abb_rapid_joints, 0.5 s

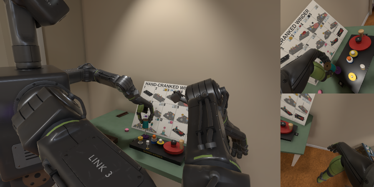R joints 41 76 -29 125 64 -79 42, 433 -332 967, -1 0 -100, 100 1 -1, 96, tips 15 -12 123, 21 106 124, 4 106 125, -13 107 122, -28 104 102. L joints 90 42 -96 117 52 -73 76, 486 111 910, 0 0 -100, -99 11 0, 24, tips 16 -27 124, 24 -66 125, 7 -65 125, -10 -42 56, -22 -42 51. Torso joints 378. Base. Camera 17 -589 1264, 52 82 -24, 85 -53 -1
T_ROB_R: MoveAbsJ [40.5,75.7,-28.5,125.3,64.1,-79.1,41.6], vmax, fine, tool0;
T_ROB_R: g_MoveTo 96.0;
T_ROB_R: Set_thumb [15.0,-12.1,123.1];
T_ROB_R: Set_index [21.1,105.7,124.2];
T_ROB_R: Set_middle [4.0,106.4,125.3];
T_ROB_R: Set_ring [-12.5,106.7,121.6];
T_ROB_R: Set_little [-28.1,104.4,102.2];
T_ROB_L: MoveAbsJ [90.2,41.8,-95.9,117.0,51.7,-73.3,76.3], vmax, fine, tool0;
T_ROB_L: g_MoveTo 23.9;
T_ROB_L: Set_thumb [16.0,-26.6,124.2];
T_ROB_L: Set_index [24.1,-65.7,125.1];
T_ROB_L: Set_middle [6.6,-65.2,125.1];
T_ROB_L: Set_ring [-9.9,-42.1,56.1];
T_ROB_L: Set_little [-21.8,-41.7,50.7];
Set_torso [377.8];
Set_base [0.0,0.0,0.0];

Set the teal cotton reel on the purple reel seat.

T_ROB_R: Set_thumb [14.9,-12.0,123.1];
T_ROB_R: Set_index [21.1,105.6,124.3];
T_ROB_R: Set_ring [-12.6,106.7,121.6];
T_ROB_R: Set_little [-28.2,104.3,102.2];
T_ROB_L: MoveAbsJ [88.7,41.7,-96.5,116.7,49.8,-72.6,76.9], vmax, fine, tool0;
T_ROB_L: g_MoveTo 9.3;
T_ROB_L: Set_thumb [17.2,-40.4,121.3];
T_ROB_L: Set_index [23.0,-58.8,123.2];
T_ROB_L: Set_middle [6.4,-58.6,122.8];
T_ROB_L: Set_ring [-10.4,-41.6,56.7];
T_ROB_L: Set_little [-21.1,-40.9,51.2];
Set_base [-0.1,0.0,0.0];
